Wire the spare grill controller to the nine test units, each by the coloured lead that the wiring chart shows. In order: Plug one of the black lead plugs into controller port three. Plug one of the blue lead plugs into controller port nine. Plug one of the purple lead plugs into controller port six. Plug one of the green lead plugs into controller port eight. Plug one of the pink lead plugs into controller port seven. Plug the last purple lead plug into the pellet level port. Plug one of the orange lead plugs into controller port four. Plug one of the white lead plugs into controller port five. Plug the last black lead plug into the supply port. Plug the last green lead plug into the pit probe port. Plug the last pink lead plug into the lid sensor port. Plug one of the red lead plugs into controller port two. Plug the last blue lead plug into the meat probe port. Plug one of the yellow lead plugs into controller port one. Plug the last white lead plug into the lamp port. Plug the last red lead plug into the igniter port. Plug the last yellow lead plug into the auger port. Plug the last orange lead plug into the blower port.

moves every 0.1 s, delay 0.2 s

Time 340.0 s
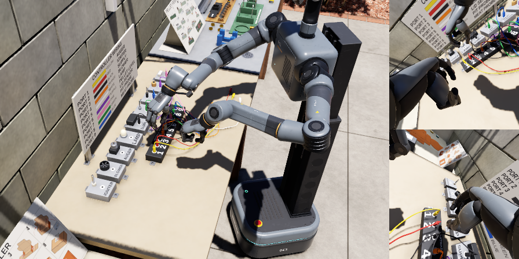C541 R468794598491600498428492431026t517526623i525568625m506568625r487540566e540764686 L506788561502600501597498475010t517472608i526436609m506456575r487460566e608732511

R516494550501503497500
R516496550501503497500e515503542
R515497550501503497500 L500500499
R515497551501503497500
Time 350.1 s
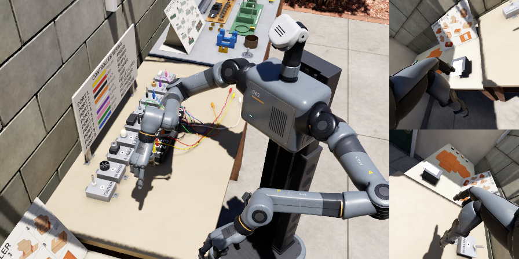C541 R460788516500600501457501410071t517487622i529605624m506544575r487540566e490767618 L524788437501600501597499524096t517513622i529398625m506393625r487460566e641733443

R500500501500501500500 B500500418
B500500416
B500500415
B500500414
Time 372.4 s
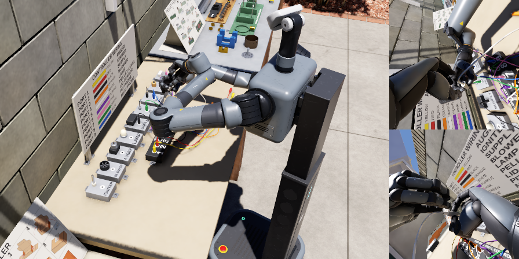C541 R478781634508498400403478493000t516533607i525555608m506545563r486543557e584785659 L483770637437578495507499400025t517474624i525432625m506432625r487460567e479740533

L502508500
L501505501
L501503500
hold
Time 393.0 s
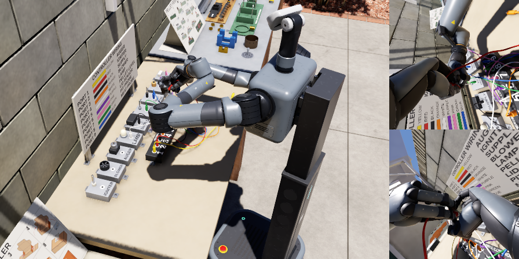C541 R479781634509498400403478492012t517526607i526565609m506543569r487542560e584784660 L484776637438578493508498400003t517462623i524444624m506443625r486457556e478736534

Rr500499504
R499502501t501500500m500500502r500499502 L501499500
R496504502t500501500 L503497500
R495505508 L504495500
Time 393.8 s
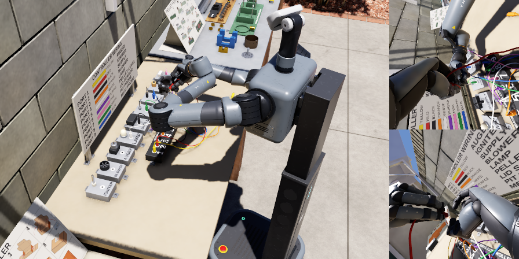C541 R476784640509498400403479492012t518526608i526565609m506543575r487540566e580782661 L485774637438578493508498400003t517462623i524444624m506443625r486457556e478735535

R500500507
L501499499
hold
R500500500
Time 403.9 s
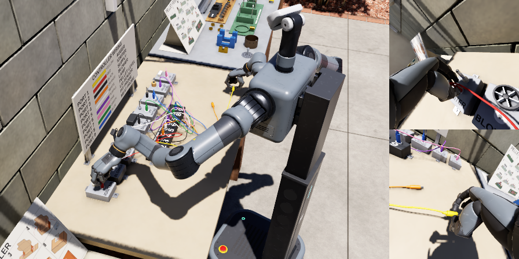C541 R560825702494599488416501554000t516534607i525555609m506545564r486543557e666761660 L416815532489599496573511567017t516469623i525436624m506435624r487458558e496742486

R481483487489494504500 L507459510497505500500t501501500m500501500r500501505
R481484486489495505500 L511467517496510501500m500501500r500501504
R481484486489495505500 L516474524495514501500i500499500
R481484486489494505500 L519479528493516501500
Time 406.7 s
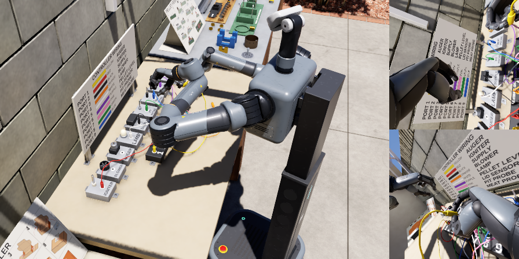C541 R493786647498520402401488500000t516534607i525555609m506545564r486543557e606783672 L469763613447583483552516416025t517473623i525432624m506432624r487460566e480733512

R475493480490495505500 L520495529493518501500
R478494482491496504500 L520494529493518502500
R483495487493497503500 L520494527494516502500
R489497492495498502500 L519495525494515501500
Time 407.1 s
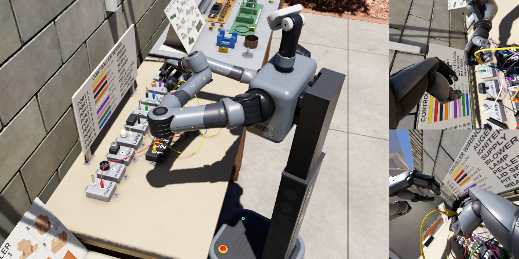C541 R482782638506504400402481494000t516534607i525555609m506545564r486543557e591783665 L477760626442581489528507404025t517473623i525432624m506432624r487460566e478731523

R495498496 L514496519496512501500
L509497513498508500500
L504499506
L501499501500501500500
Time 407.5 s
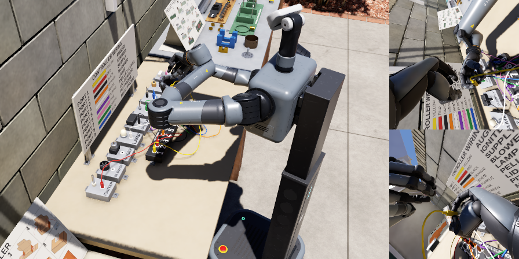C541 R478781634508498400403478492000t516534607i525555609m506545564r486543557e584783662 L484759636439579495508500400025t517473623i525432624m506432624r487460566e477729532

hold
hold
hold
L500506500
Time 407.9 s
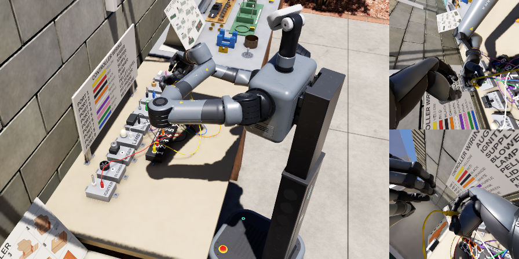C541 R479781634508498400403479492000t516534607i525555609m506545564r486543557e584783662 L484758637439579496506499400025t517473623i525432624m506432624r487460566e477729533

L499513500e500502498
L498520499500499500500
L497524499
L498525500
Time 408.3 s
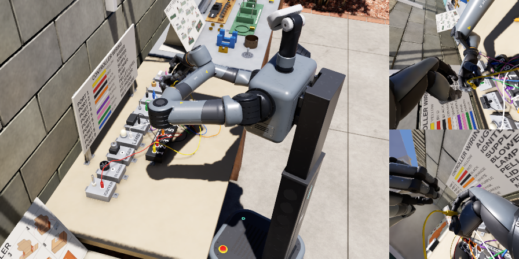C541 R479781634508498400403479492000t516534607i525555609m506545564r486543557e584783662 L484762637438579496506500400025t517473623i525432624m506432624r487460566e477730533

L499522500
L501516500
L502512500
L502509500
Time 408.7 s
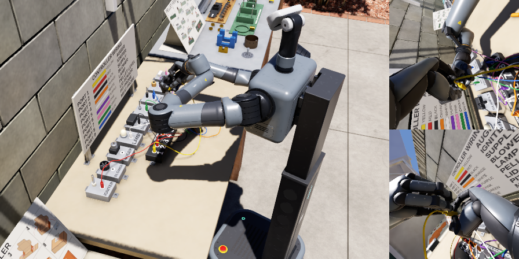C541 R479781634508498400403479492000t516534607i525555609m506545564r486543557e584783662 L483772637439579495507499400025t517473623i525432624m506432624r487460566e478735532

L502506500
L501503500
hold
hold
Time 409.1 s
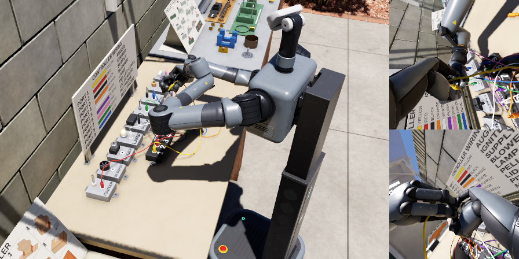C541 R479781634508498400403479492000t516534607i525555609m506545564r486543557e584783662 L484775637439579495507500400025t517473623i525432624m506432624r487460566e478737532

hold
Lt500496500i500503500m500505500
hold
Li500503500m500505500
Lt500497500i500504500m500505500
Lt500497500m500505500
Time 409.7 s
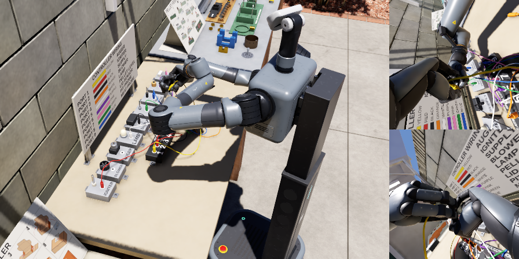C541 R479781634508498400403479492000t516534607i525555609m506545564r486543557e584783662 L484776637439579495507500400019t517471623i525434624m506436624r487460566e478737532

Lt500497500i500504500m500505500
Lt500497500i500504500m500505500
Lt500501500i500504500m500505500
Li500504500m500505500
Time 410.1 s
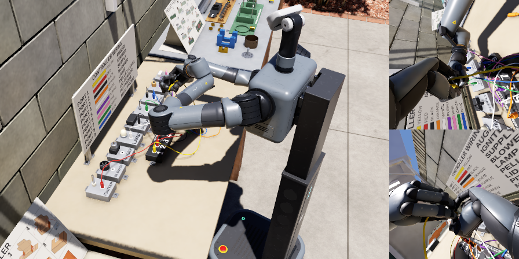C541 R479781634508498400403479492000t516534607i525555609m506545564r486543557e584783662 L484776637439579495507500400012t517468623i525438624m506441625r487460566e478737532

L499500500i500504500m500500499
Li500504500m500499499
L500500499499499500500i500505500
Lt500496499i500501499m500503499
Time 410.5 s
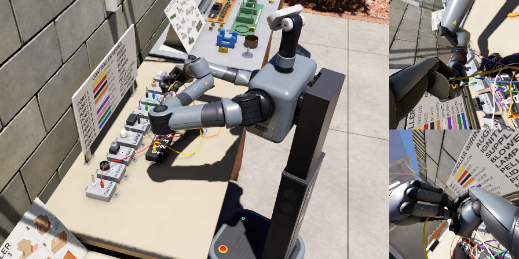C541 R479781634508498400403479492000t516534607i525556609m506545564r486543557e584783662 L484775637439579495507500400008t517469623i524443625m506445625r487460566e478737532

L500500500t500491498i500503498m500506498r500499498
Lt501487496i500506497m500507497r500500497
Lm500506498r500500497
Lr500500497
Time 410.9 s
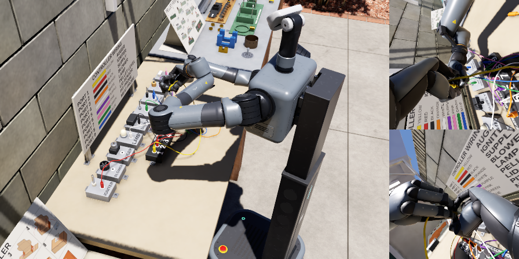C541 R479781634508498400403479492000t516534607i525556609m506545564r486543557e584783662 L484775637439579494508499400006t517467623i524444624m506446624r487460566e478737533

Lr500500497
Rt505511495 Lm500506497r500500497
Lr500500497
hold
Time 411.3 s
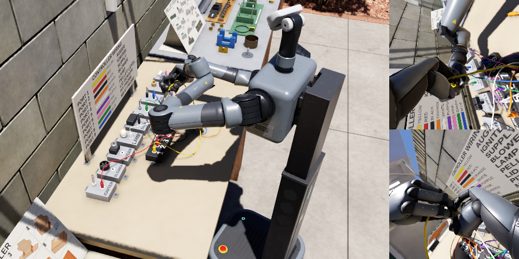C541 R479781634508498400403479492000t516534607i525556609m506545564r486543557e584783662 L484775637439579494508499400004t517466623i524444624m506446624r487460562e478737533

Lr500499498
hold
hold
Lt501491498m500507497r500499498
hold
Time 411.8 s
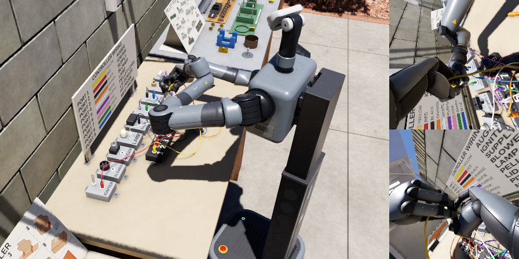C541 R479781634508498400403479492000t517534607i525556609m506545564r486543557e584783662 L484775637439579494508499400004t517466623i524444624m506446624r487459558e478737533

hold
Lt501488496i499507497r500499500
Lt501486495m500508496
Lt501484494i499508497m500509495
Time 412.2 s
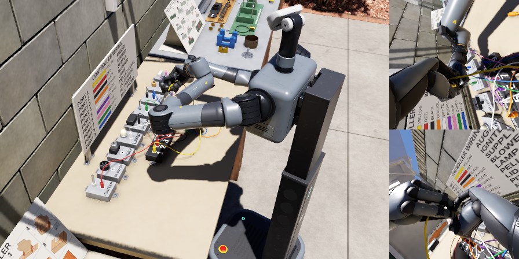C541 R479781634508498400403479493000t517534607i525556609m506545564r486543557e584783662 L484775637439579494508499400004t517466623i524444624m506447624r486458556e478737533

Lt501488496i499507498m500508496
Lt501491497i500506498m500507496
Lt501490497
Rt502506498i499495498 Lt501487496i499507497m500508496
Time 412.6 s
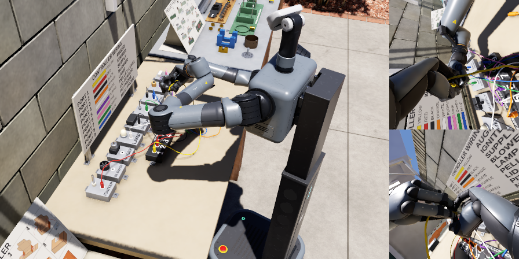C541 R479781634508498400403479493000t517534607i525556609m506545564r486543557e584783662 L484775637439579494508499400003t517465623i524444624m506447624r486457557e478737533

R499499500t500501500i500499500 Lt501485495i499508497m500509496
R499498500501500500500t500499500i500501500 Lt501487496i499506498m500507496
R499499500t500499499i500502499 Lt500490497i500505498m500506497
R498501501t501498499i500502499 L502499500t501489497
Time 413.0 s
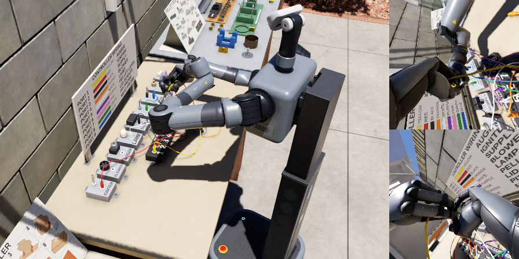C541 R478781634508498400403479493001t516533608i525556610m506545564r486543557e584783662 L484775637439579494508499400003t517466623i524445624m506447624r486457557e478737533

R496504502t501498500i500503500 L503497500t501487496i500506498m500508496
R495505508t501494500i500507500m500499504r500499504 L504495500t500490497i500505498m500506497
R495505518t501495500m500500506r500499505 L504495500
R496505523t501498500m500500506r500499505 L502496501
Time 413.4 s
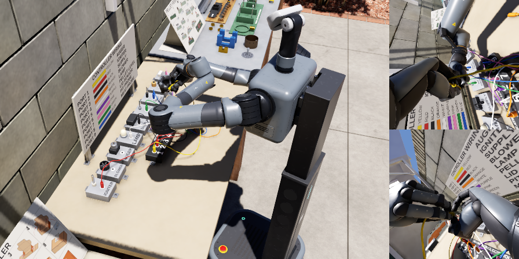C541 R477782635508499400403479492006t516530608i525559609m506544564r486543557e583783662 L484775637439579494508499400003t517466623i524445624m506447624r486457557e478737533

R497503523t500502500m500500506r500499505 L501498501
R498502516m500500505r500499505
R500501507
R500500501
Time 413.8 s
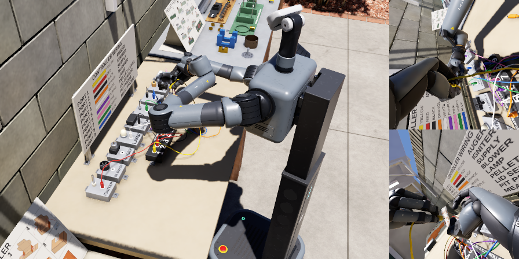C541 R475783645508499400403479492011t517527608i526564609m506544572r487541564e578779664 L485774638439579494508499400003t517466623i524445624m506447624r486457557e478736534

hold
hold
R503500503503500500500 L496501496500502498500
R507500506507501499500 L490501490500504496500
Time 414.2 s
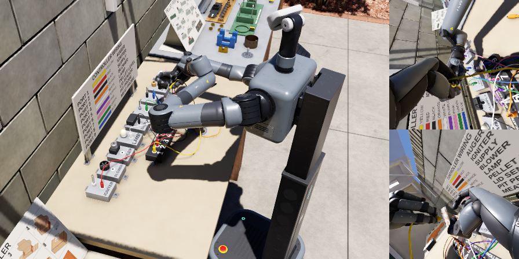C541 R475783645508499400403479492010t517528607i526564609m506544574r487541566e577778664 L485773637439579494508499400003t517466623i524445624m506447624r486457557e478736534

R515502510511503498500e523501514 L482502481499505494500
R521503512514504498500 L475504475498507492500
R525504515516504497500 L472505471498509490500
R526505516518504497500 L470505470498510490500t501488496m500508496e509479453
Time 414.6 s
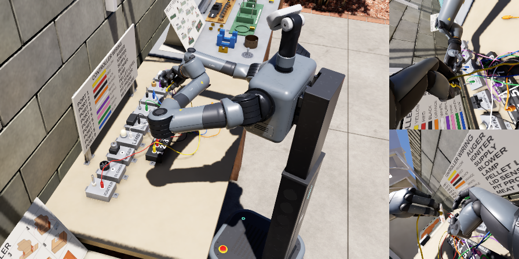C541 R479785649505511401402481493010t517528607i526564609m506544574r487541566e582778668 L480775632444583497501497400003t517466623i524445624m506447624r486457557e478735525

R526505516518504497500 L469505470498510490500t501486495i500506498m500509495e510476461
R526505516517504497500 L469505470498509490500t501484495i499507498e510477467
R526506517517504497500 L469505470498509489500t501485495
R525505516518504497500 L469504471498510490500
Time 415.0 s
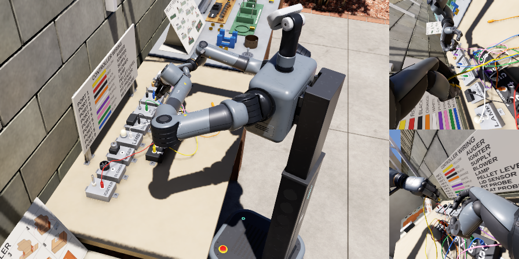C541 R490788656500537407401487495010t517528607i526564609m506544574r487541566e597777675 L467778619457590502486495401003t517465623i524445624m506447624r486457557e482727507

R525505515518504497500 L470506471498510490500
R525505515518504497500 L470508470498509489500
R525506516518504497500 L470510471498509489500
R525506516517504497500 L471512472498510490500
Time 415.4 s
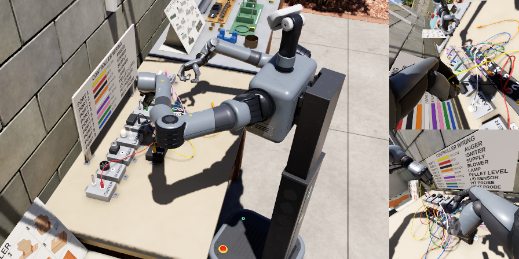C541 R501791664496560420400492498010t517528607i526564609m506544574r487541566e612773680 L455780606472596505471496404003t517465623i524445624m506447624r486457557e486719498

R525507515517504497500e530482507 L472514473498510490500
R525510514518504497500 L472515473498509490500
R524514513518504497500 L472515472498509491500
R522518513517504497500 L472516473498509491500
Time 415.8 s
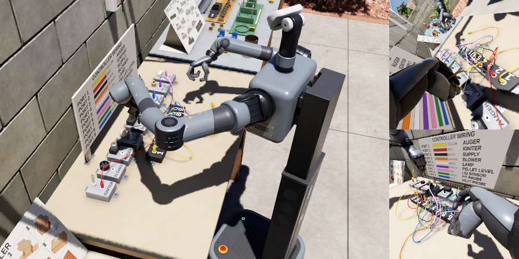C541 R512795672495579439400495503010t517528607i526564609m506544574r487541566e625767683 L443786594488599506458500409003t517465623i524445624m506447624r486457557e486722498

R521522513517504496500 L476519477498508492500e491513523
R521525513518505496500 L481522483499506494500
R521525512518505497500 L488527490499503497500
R521525511517504497500 L496532495499501499500t500491497i500504498m500507496
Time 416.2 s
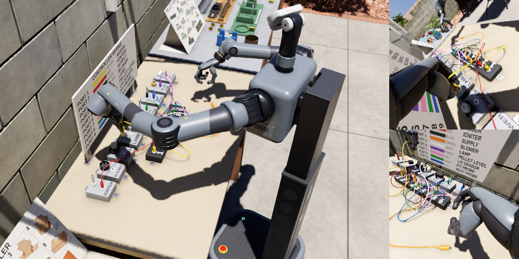C541 R522803679496593463400498508010t517528607i526564609m506544574r487541566e637761683 L432793583502600505447505415003t517465623i524445624m506447624r486457557e482728506

R518527509516503497500 L499533498
R514530506515503497500 L499532499t500490497
R507532503512503498500 L499528500
R502532501509502499500 L500523500
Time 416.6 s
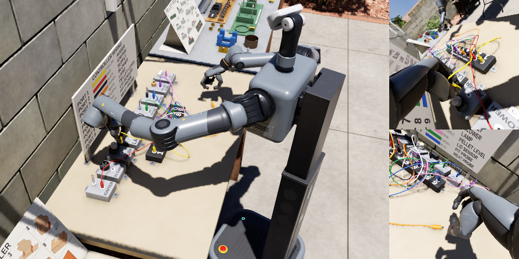C541 R531815684498599487401500514010t517528607i526564609m506544574r487541566e645760680 L430807581504600504445506416003t517466623i524445624m506447624r486457557e481735512

R500525500507502499500 L500515500e499504505
R500516499505501499500 L500509500
R501508500
L501501500
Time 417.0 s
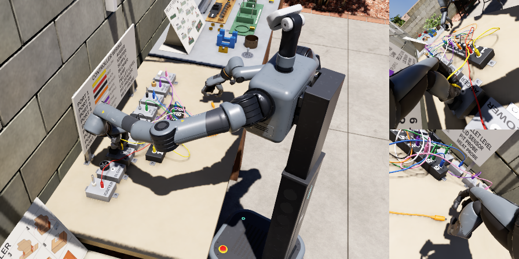C541 R532827685499600500401499516010t517528607i526564609m506544574r487541566e645767675 L430816581504600504445506416003t517466623i524445624m506447624r486457557e481740515

hold
hold
R501504497500499500500 L500501500499500500500
R501509494500498500500 L500502500
R502513493499497501500 L500503500499500500500
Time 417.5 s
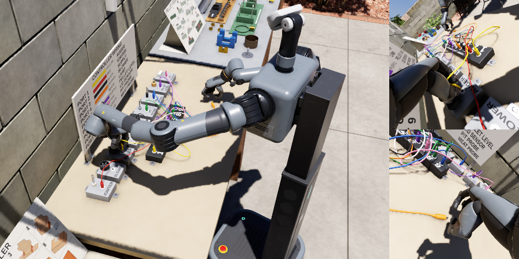C541 R532829685500600501401499516010t517528607i526564609m506544574r487541566e645768674 L430816581504600504446506416003t517466623i524445624m506447624r486457557e481740515

R502515493499496501500 L500503500i500503499
R502514495 L500503501499500501500
R501511498 L500503500
R501508499 L500503500
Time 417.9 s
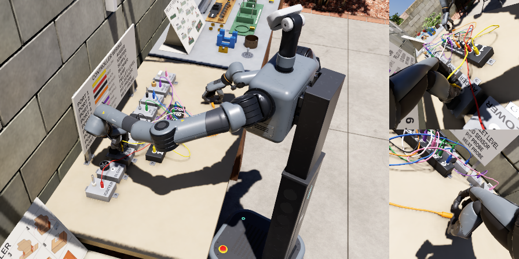C541 R533834682499600500401499512010t517528607i526564609m506544574r487541566e645769673 L430817581504600503446504416003t517466623i524445624m506447624r486457557e481741516

R500505499 L500503500
R500503500 L500503500
L500503500
L500503500t500489496m500508496
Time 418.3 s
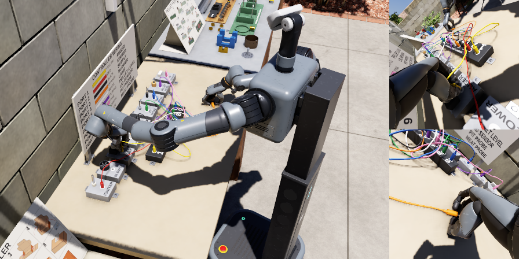C541 R533837681499600500401499511010t517528607i526564609m506544574r487541566e645771672 L430819581503600502445503416003t517466623i524444624m506447624r486457557e481741516

Lt500487496i500505499
Rt500500501 Lt500485495i500505498m500509495
Lt500484495i500506498
Lt501483493i499507497m500510494
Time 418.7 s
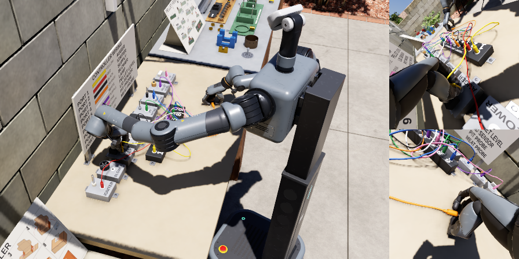C541 R533837681499600500401499511010t517528607i526564609m506544574r487541566e645771672 L430819581503600502445503416003t517466623i524444624m506447624r486457557e481741516

L500505499t501482493m500511494
L500507499t501481493i499508497
R499501500 L500509498
Rt500499501 L500511497
